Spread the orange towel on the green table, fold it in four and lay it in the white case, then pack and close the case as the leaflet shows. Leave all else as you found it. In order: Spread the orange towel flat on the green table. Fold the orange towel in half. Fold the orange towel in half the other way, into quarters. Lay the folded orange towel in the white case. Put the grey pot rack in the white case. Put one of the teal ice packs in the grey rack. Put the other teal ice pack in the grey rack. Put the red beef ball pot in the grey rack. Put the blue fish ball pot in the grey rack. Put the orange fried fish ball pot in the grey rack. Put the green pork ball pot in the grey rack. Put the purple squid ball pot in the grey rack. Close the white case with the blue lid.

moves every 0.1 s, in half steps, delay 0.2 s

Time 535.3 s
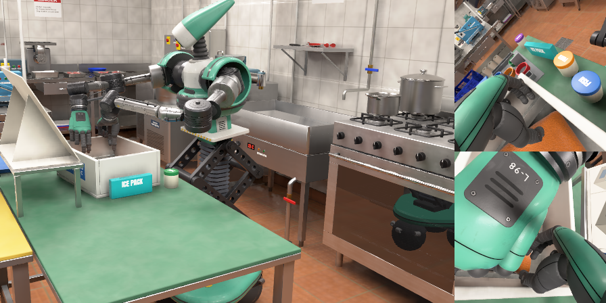C514 R367616689492597523530524408026t515528624i524569626m507569626r490540566l479539559e373567783 L390615702498600507531507405050t515486624i523421625m506421625r490460566l479461560e475577650

R493500522t499493501 L502500517
R493500522t499491501 L504500516
R493500522t498491501 L504500516m499499500
R495500521t498490501 L504500516i501498500
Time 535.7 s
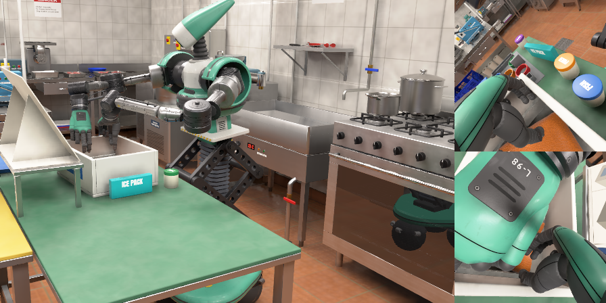C514 R367616693492597523530524408025t516529624i524569626m507569626r490540566l479539559e372568786 L391615704498600507531507405050t515486624i523422626m507421625r490460566l479461560e475577651

R494500520 L502500514
R494498517t497490500 L504500513
Li502497499
Rt496491500
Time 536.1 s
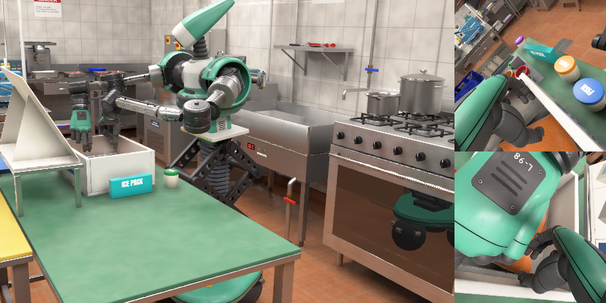C514 R366616696492597523530524408028t517526625i524569626m507569626r490540566l479539559e371568789 L391615706498600507531507405050t515486624i523422626m506420625r490460566l479461560e474577651

R497500500 L500500497
R497500491 L499498490
R501500483t497496500 L498498480
R502498479t498499500 L498500477i499501500
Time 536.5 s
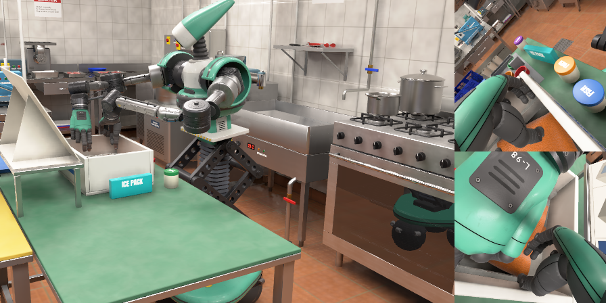C514 R366616696492597523530524408034t515520624i524569626m507569626r490540566l479539559e371568790 L391615706498600507531507405051t515486624i525419625m506420625r490460566l479461560e474577651

R502498485t501504500 L499500484
Rt502506500
Li499501501
Rt501504500
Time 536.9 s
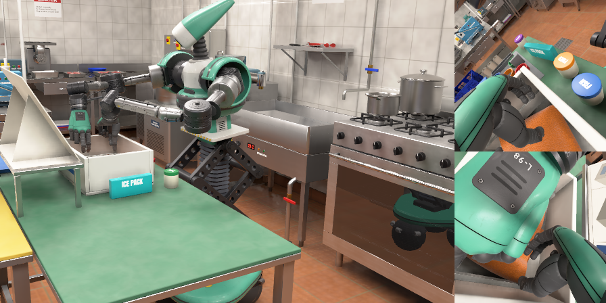C514 R366616693493597523530524408035t513520625i524569626m507569626r490540566l479539559e372568786 L391615703498600507531507405051t515486624i524420625m506420625r490460566l479461560e475577651

Li500501500
hold
L500500503
L503498506
L503498506
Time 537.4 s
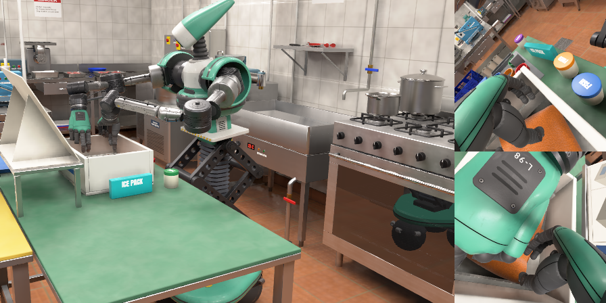C514 R366616693492597523530524408030t515524625i524569626m507569626r490540566l479539559e372568786 L391615703498600507531507405050t515486624i524421625m506420625r490460566l479461560e475577651

L501498504
hold
hold
hold
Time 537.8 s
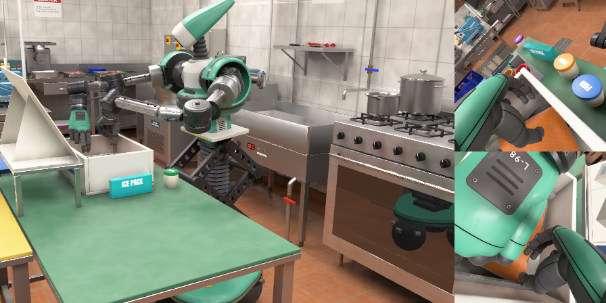C514 R366616693492597523530524408030t515525625i524569626m507569626r490540566l479539559e372568786 L391615704498600507531507405050t515486624i524421625m506420625r490460566l479461560e475577651

R500508500 L500508500
R500516500500498500500 L499520499499498501500
R497532500500496500500 L494538497500496500500
R496544498500494500500e503512497 L492550494500494500500
R497546500 L493552495
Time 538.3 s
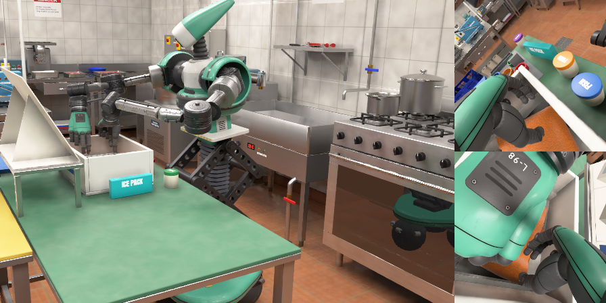C514 R366618693492597523531524408030t515525625i524569626m507569626r490540566l479539559e372569786 L390618704498600506532507405050t515486624i524421625m506420625r490460566l479461560e475578651

R497540500500498500500 L496544498
R500536500 L499536499e501508504
R501532501 L500532500e501506501
R500526500 L500526500
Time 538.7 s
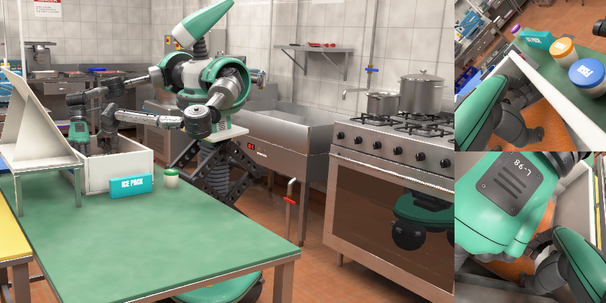C514 R365628693492597523533524409030t515525625i524569626m507569626r490540566l479539559e373572785 L389628703498600507534507406050t515486624i524421625m506420625r490460566l479461560e475582652

R500522500 L500522500
R500514500 L500514500
Ri500502500
hold
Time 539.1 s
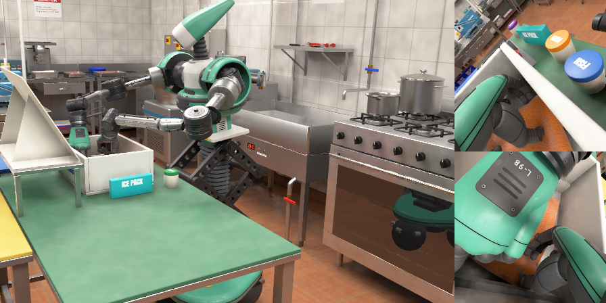C514 R365632692492597522533524409028t515525625i523567625m506568625r490540566l479539559e374574785 L389632703497600506534507406050t515485624i524421625m506420625r490460566l479461560e475583653

Ri501503501m500502500
Rt500503500i501500501m500498500 Lt500498501i500503500m500503500
R500506500t500506500i500498501m500496501 L502506496t500496501i500505500m500505500
R501504499i500497501 L503504494m500505500
R500504497t500506499i500496500m500495500 L503504494t500496500i500505500m500505500
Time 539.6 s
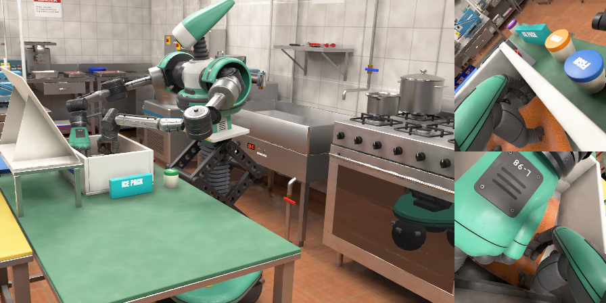C514 R365632692492597522533523409026t515526625i524566625m506567625r490540566l479539559e374574785 L389632703498600506534506406048t515485624i524422625m506422625r490460566l479461560e475583653

R500506497t500505500i500496500m500494500 L503506494t500496500i500505500m500505500
R500506497t500505500i500495500m500494500 L502506493t500496500m500505500
R500506497t500505500m500495500 L502506493t500496500i500505500m500505500
R500506497t500507499i500496500m500494499 L503506492t500496500i500505500m500506500
